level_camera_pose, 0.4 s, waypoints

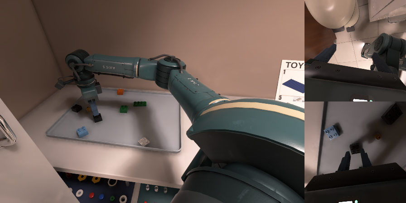R -238 370 454, 1 100 0, -48 1 88, 31. L -261 680 -237, -8 99 -10, 53 13 84, 110. Base. Head -50 36. Camera 1208, 0 58 81, 100 0 0
R440593364501600500452501588031 L435670191492599490553513584110 B500500500 E500500

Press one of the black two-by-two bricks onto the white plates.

R441593364501600500453500588031
